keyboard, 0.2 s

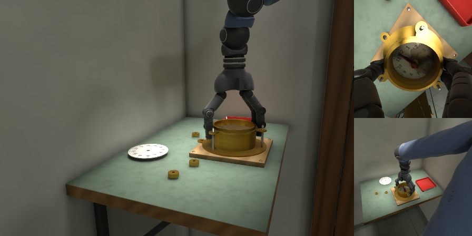R 156 219 734, 0 100 0, 98 0 19, 119, tips 0 -71 176, 15 70 178, -15 70 178. Base. Camera 279, -1 23 97, 100 3 0

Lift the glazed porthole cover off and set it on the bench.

> r5 x15
